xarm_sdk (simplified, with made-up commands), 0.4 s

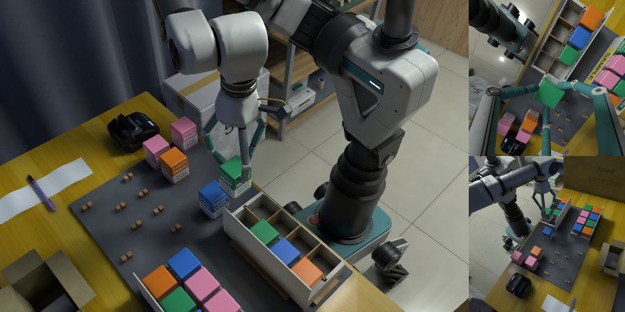R 425 -16 200, 0 -1 -100, 99 16 0, 47, tips 0 -25 198, 29 15 199, -29 15 199. Base. Camera 708 423 822, -35 -56 -75, -84 54 -1
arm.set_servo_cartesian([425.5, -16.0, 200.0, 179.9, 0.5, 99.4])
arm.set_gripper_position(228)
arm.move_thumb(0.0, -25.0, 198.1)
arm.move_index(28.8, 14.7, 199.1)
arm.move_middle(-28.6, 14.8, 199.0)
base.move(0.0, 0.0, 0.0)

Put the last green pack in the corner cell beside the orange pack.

arm.set_servo_cartesian([378.5, 100.2, 189.7, 179.9, 0.1, 99.4])
arm.set_gripper_position(157)
arm.move_thumb(0.0, -23.1, 197.6)
arm.move_index(21.7, 10.7, 198.1)
arm.move_middle(-20.9, 11.7, 197.7)
base.move(0.1, -0.1, 0.0)
